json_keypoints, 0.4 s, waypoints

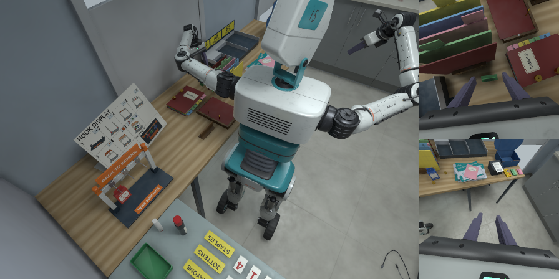R 617 -199 341, 43 40 -81, 81 -57 14, 40. L 389 590 106, -10 -33 -94, -96 27 0, 78. Base. Camera -654 -124 1012, 50 34 -79, 50 -86 -5
{"right": {"points": [566.1, -247.8, 437.9, 593.0, -182.3, 336.6, 641.2, -216.3, 344.9]}, "left": {"points": [400.1, 630.1, 218.5, 341.4, 603.3, 106.0, 435.8, 576.9, 105.8]}, "base": [0.0, 0.0, 0.000]}

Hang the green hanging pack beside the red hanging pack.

{"left": {"points": [396.8, 616.6, 167.2, 338.8, 590.5, 54.2, 433.3, 564.2, 54.4]}}
